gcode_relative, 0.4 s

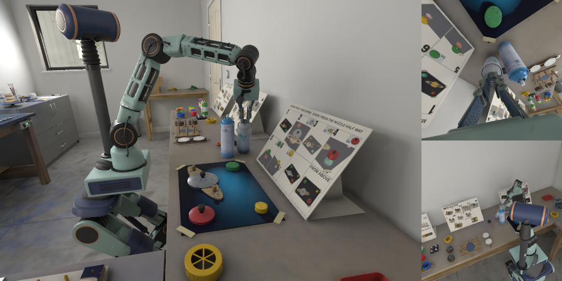R 545 -27 1027, 15 48 -86, -95 31 0, 10. Base. Camera 254 -898 1256, 15 93 -34, 99 -17 -3

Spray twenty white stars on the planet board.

G91 G1 X0.0 Y0.0 Z0.0 A0.0 B0.0 C0.0 S0.0
